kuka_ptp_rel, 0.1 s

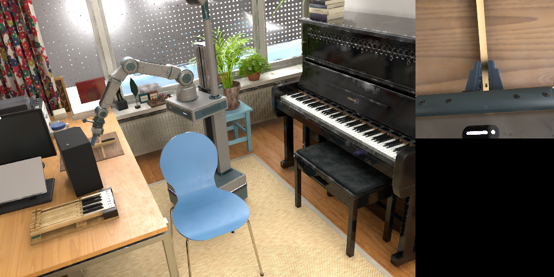R joints 14 61 0 82 -11 10 13, 734 -165 46, 44 -13 -89, -28 -96 0, 10. Torso joints 543. Base. Camera 1315 2070 1039, -50 -75 -44, -79 60 -12

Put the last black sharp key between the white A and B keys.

PTP_REL {A1 0.02, A2 -0.31, A3 0.04, A4 0.17, A5 0.01, A6 0.14, A7 -0.03}
GRIP(0.3)
